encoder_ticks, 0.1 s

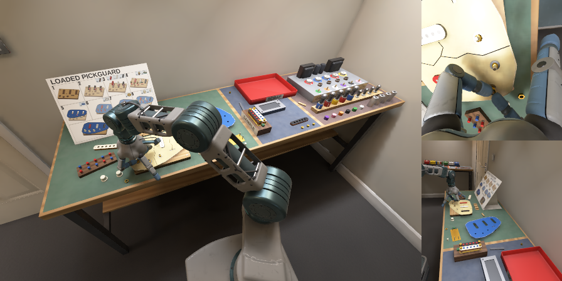R joints 21 -74 43 69 4 62 -81, 538 338 23, 9 7 -99, -64 77 -1, 6, tips 0 -12 127, 120 0 142, 0 13 127, -119 0 143. Torso joints 475. Base. Head -13 47. Camera 18 145 648, 67 -16 -73, -23 -97 0
2290,1210,2536,2828,2090,2756,1126,6,0,-12,127,120,0,142,0,13,127,-119,0,143,475,0,0,2048,1898,2578

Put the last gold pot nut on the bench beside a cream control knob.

2283,1216,2529,2823,2094,2769,1129,0,0,-9,125,120,0,142,0,9,124,-118,0,143,475,0,0,2048,1898,2578
